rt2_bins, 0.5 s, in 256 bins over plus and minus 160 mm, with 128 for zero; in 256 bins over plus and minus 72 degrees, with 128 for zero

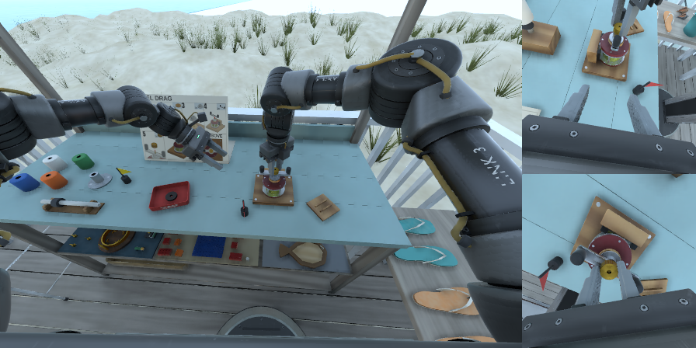R 582 -43 136, 0 0 -100, 64 -77 0, 26. L 592 150 169, -3 -70 -71, -100 5 0, 61. Base. Camera 131 2 574, 70 1 -72, 2 -100 0

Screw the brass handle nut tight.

0 128 128 128 128 127 117 171 128 128 128 128 128 128 113 128 128 128
